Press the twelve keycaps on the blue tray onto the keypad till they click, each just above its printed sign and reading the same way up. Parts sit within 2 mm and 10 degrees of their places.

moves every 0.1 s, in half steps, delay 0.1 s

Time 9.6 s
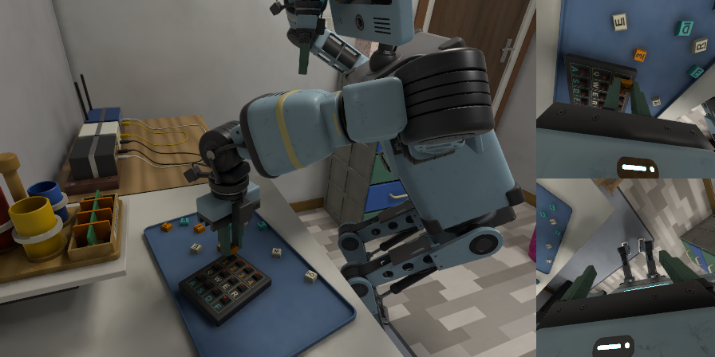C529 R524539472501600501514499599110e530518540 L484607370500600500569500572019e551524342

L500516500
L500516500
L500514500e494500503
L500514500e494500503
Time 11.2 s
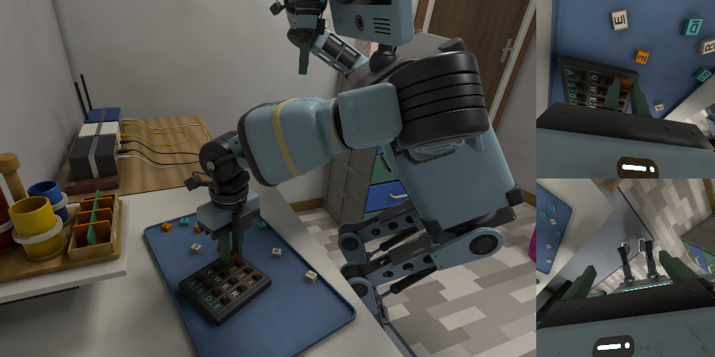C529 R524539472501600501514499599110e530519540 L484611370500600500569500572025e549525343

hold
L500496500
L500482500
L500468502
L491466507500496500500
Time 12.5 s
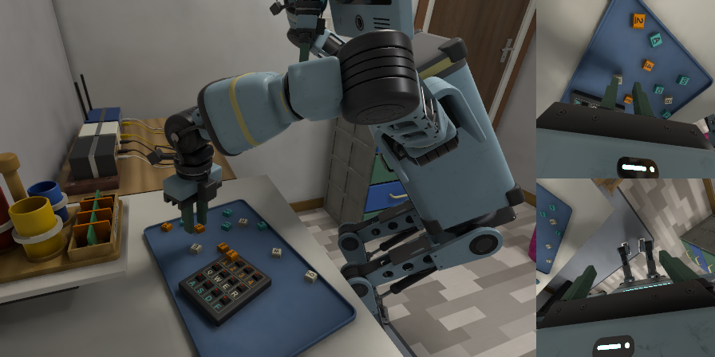C529 R524539472501600501514499599110e530518540 L462604385492600505553500585026e533521357

L425516551505482511500e448544530
L443526537503486508500e459544521
L465528522502492504500e473540511
L483518510e488526501
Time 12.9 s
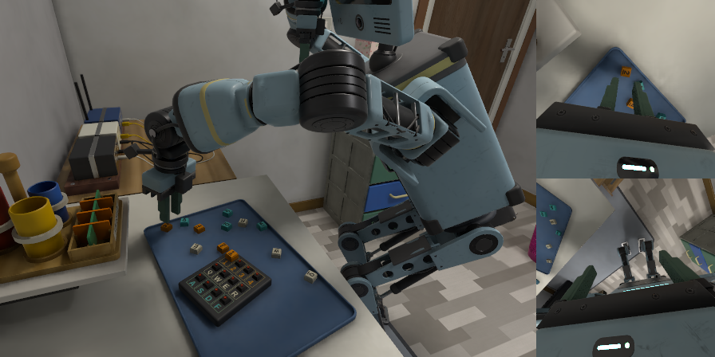C529 R524539472501600501514499599110e530519540 L447606396486599507542500591026e522529365

L494512501e497516496
L498504500500500502500
hold
hold
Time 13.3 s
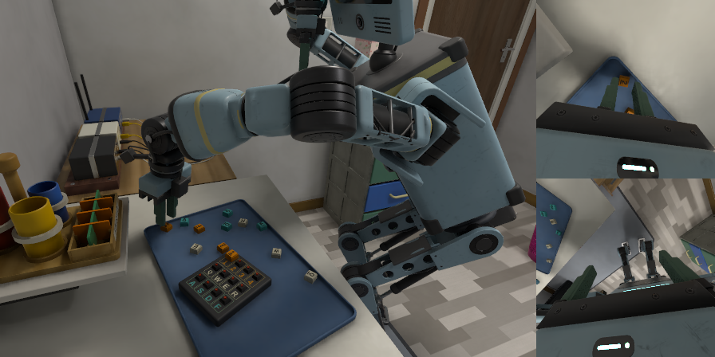C529 R524539472501600501513499599110e530518540 L444610398484599507540500591026e520533365

hold
L501502494500498500500
L501506490500496500500
L501512492
L498514498
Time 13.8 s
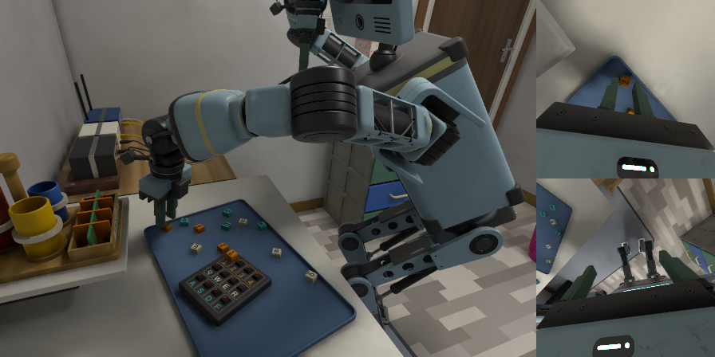C529 R524539472501600501514499599110e530518540 L444610397484599507539500592026e520533364

L498514500
L498510500
L497504496
L493500489
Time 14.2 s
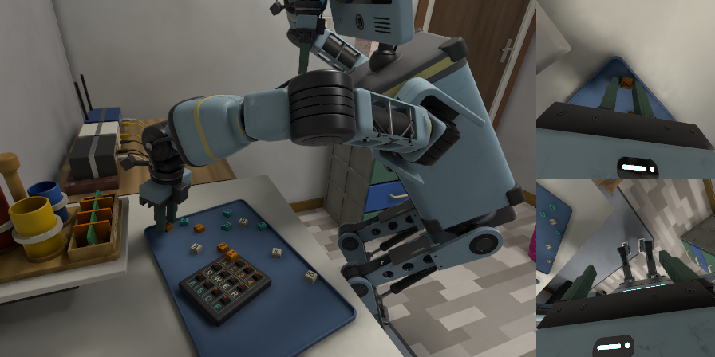C529 R524539472501600501514499599110e530518540 L444613396484599506539500592026e520534365

L494500485
L494500485
L497500490
L498502496
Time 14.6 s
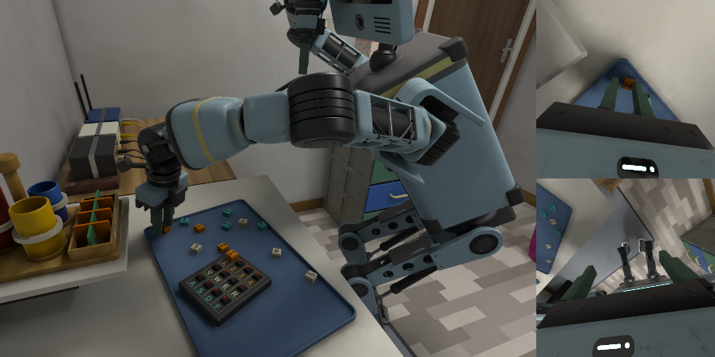C529 R524539472501600501514499599110e530518540 L442613394484598506539500592026e520535364

L498508498
L498512500
L498510500
L498508500
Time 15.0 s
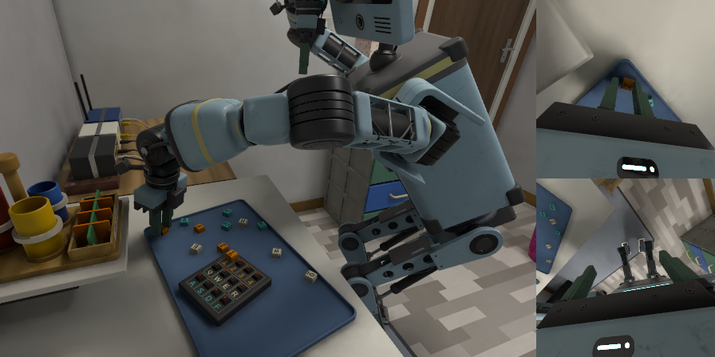C529 R524539472501600501514499599110e530518540 L442614393484598507539500592026e519536364

L498504502500500500486
L500500502
hold
hold
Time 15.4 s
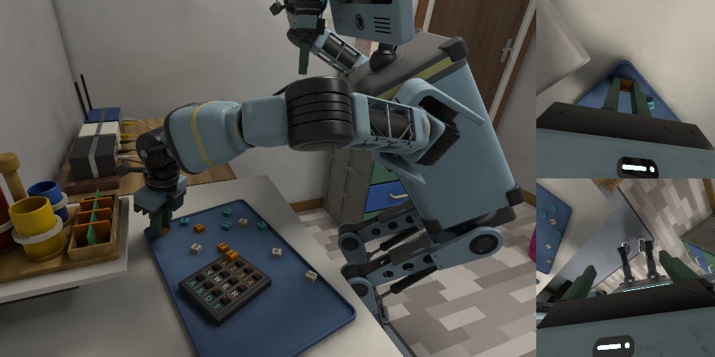C529 R524539472501600501514499599110e530518540 L442615393484599506539500592019e519536365

L502490498
L504474498
L513464493500502500504
L524462487500504500500
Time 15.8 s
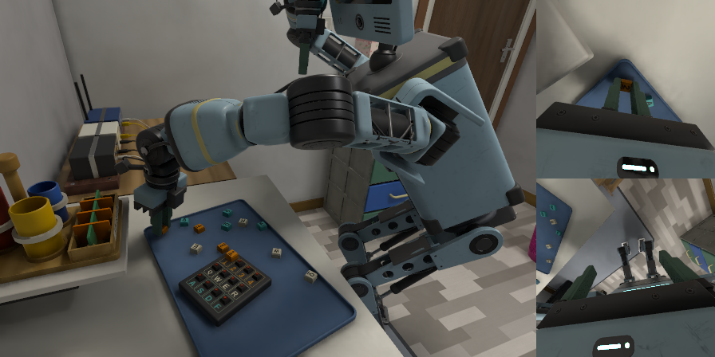C529 R524539472501600501514499599110e530518540 L442612393484598507539500592019e520535364

L543464475500508500500
L567468460500514498500
L585478448500520498500
L594490441500522498500
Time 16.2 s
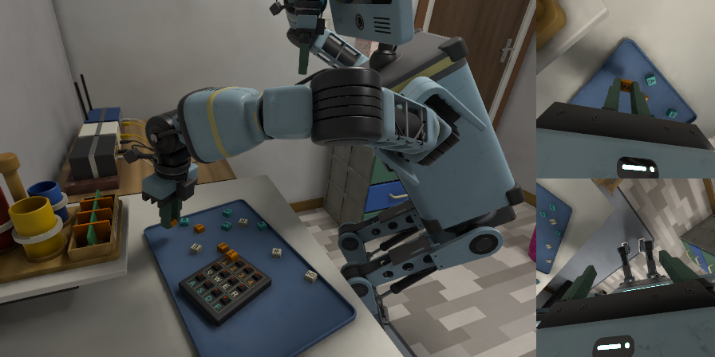C529 R524539472501600501514499599110e530518540 L451605388484598508545500590019e529531355

L598498441500522498500
L600502441500522498500
L597502443500522498500
L589502448500520498500
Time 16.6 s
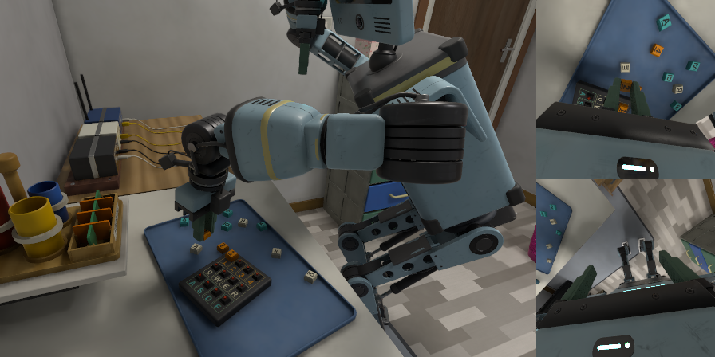C529 R524539472501600501513499599110e530518540 L469603377486598510557500582019e549537337

L570506458498518498500
L548514471498512498500
L526516483498506498500
L511512493
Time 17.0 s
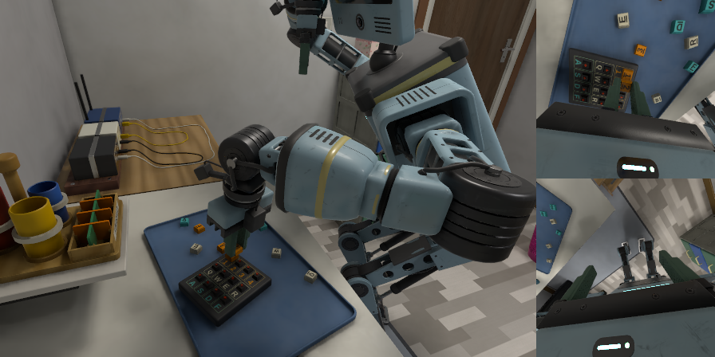C529 R524539472501600501513499599110e530518540 L487604367487598512569500573019e564554329

L502506498500500500500
hold
hold
hold
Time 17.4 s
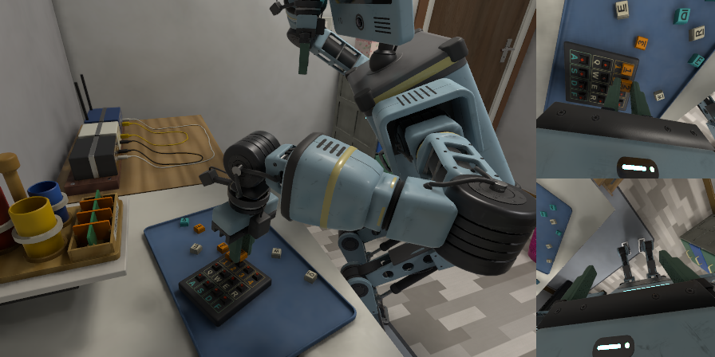C529 R524539472501600501514499599110e530518540 L488606366488598512569500572019e565557328

L498506498500502500500
L498512498500504500500
L500516498
L500516500
L500514500
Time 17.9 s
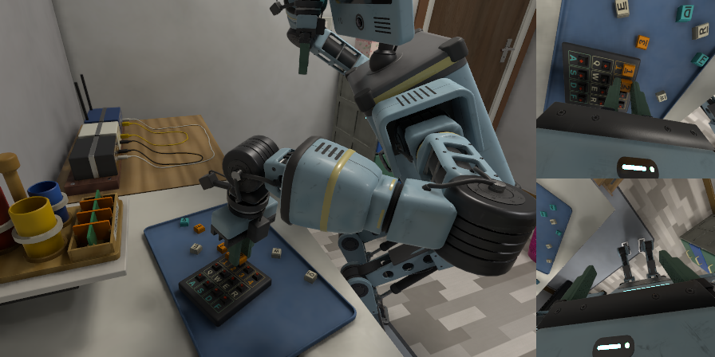C529 R524539472501600501514499599110e530518540 L488608365488598512570500571019e565557328

L500512500
L500514500
L500518500
hold
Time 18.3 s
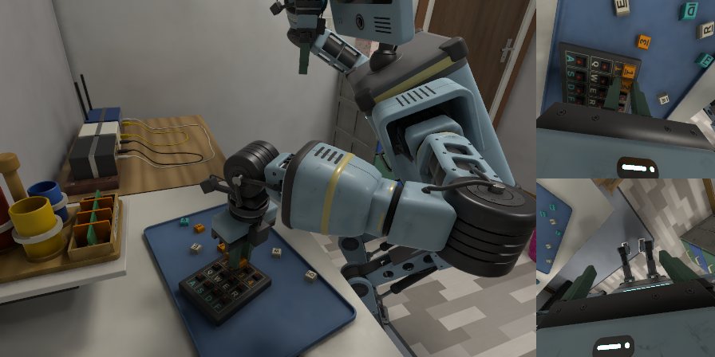C529 R525539472501600501513499599110e530518540 L488610366487598512570500571019e565558328

hold
L502508498
L502502498500500498510
L502500498500500498507
